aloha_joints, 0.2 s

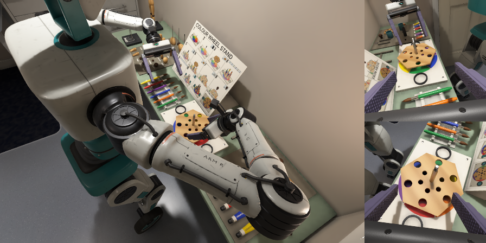R joints 90 71 -116 118 -68 46 -65, 349 -187 96, -5 57 -82, 100 7 -1, 118. L joints 60 57 -78 97 136 -64 91, 384 97 165, -25 -85 -47, -96 29 0, 128. Torso joints 374. Base. Camera -13 -482 787, 38 44 -82, 77 -63 2
[1.045, 0.995, -1.353, 1.699, 2.379, -1.118, 1.589, 1.00, 1.573, 1.245, -2.031, 2.053, -1.186, 0.811, -1.134, 0.92, 0.374, 0.000, 0.000, 0.000]

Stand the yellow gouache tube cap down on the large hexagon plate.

[1.046, 0.995, -1.354, 1.699, 2.378, -1.118, 1.590, 1.00, 1.667, 1.446, -2.074, 2.221, -1.527, 0.894, -0.679, 0.61, 0.374, 0.000, 0.000, 0.000]
